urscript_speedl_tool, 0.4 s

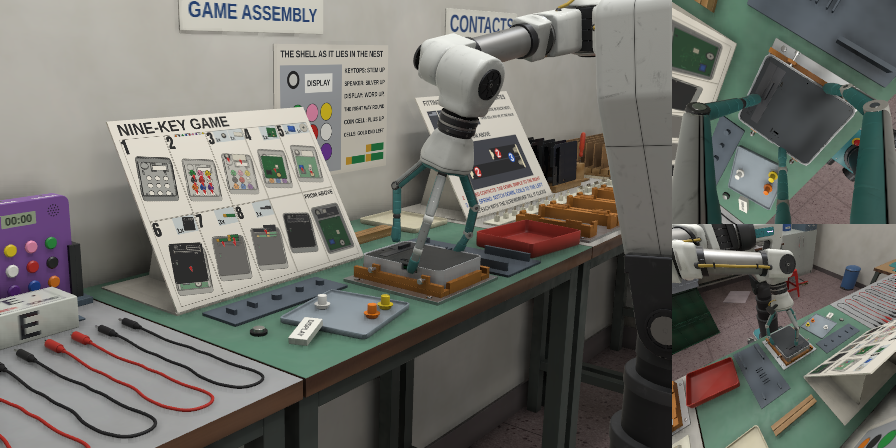R 138 317 1219, -22 96 19, 73 29 -62, 114, tips 0 -46 199, 65 34 200, -63 33 200. Camera 1151, 0 22 98, 100 -1 0

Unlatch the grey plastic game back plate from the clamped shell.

speedl(in_tool([0.000, 0.000, 0.000, 0.00, 0.00, 0.00]), a=5)
rq_move(143)
set_thumb([0.000, 0.037, -0.008])
set_index([-0.059, -0.034, -0.019])
set_middle([0.059, -0.035, -0.019])
